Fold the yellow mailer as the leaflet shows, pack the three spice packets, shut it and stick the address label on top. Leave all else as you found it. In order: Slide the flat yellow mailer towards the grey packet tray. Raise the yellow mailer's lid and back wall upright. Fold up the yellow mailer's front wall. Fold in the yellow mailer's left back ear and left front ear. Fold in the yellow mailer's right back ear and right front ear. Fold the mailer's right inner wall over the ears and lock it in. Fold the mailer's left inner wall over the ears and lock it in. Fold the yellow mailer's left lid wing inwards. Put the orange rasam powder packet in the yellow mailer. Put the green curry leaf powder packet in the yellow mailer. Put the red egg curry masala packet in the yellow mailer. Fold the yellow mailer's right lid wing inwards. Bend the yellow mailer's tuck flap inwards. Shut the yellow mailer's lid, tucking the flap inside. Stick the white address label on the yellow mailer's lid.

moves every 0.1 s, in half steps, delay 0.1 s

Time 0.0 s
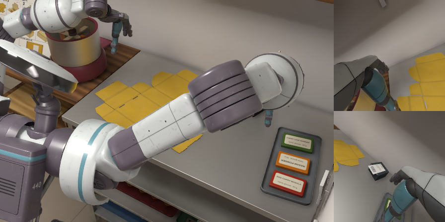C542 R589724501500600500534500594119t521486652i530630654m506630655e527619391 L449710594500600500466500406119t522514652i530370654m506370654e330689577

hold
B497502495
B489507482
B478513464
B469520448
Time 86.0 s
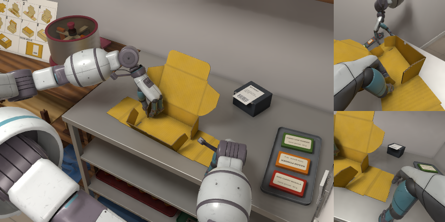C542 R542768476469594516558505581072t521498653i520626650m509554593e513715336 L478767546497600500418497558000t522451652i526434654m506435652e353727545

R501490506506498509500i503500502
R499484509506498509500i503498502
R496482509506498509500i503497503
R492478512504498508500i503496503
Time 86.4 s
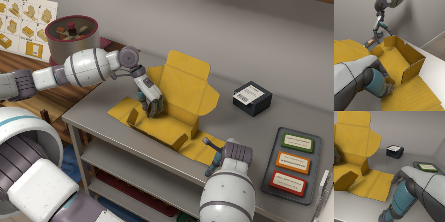C542 R542765476463591521558504581071t521498653i520625652m509554593e513713334 L478767546497600500418497558000t522451652i526434654m506436652e353727545

R488476514503496507500i504495502e508490503
R485476519501496506500i504494502
R486478517501498506500i499496501
R485482516504498505500i498498500
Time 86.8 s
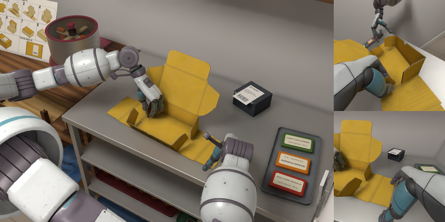C542 R539759478460589523558505582068t521498653i524619655m509554593e514712335 L478767546497600500418497558000t522451652i526434654m506435652e353728545

R485484516504498505500
R485488519502500504500
R485492519502500504500i499500500
R483496518501500503500
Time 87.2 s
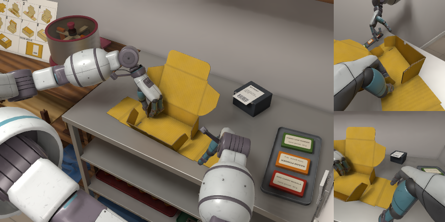C542 R535755481458587525557504582068t521498653i522618655m509554593e514713336 L478767546497600500418497558000t522451652i526434654m506435652e353728545

R483498518
R487508516
R494524513
R508540503
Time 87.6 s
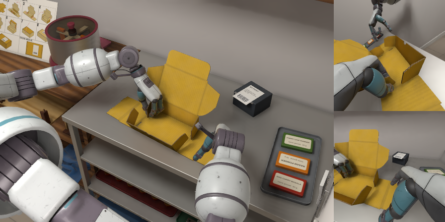C542 R531755484457587525557504582068t521498653i521618655m509554593e513715338 L478767546497600500418497558000t522451652i526434654m506435652e353728545

R520552492
R521558490
R515554496
R501542506
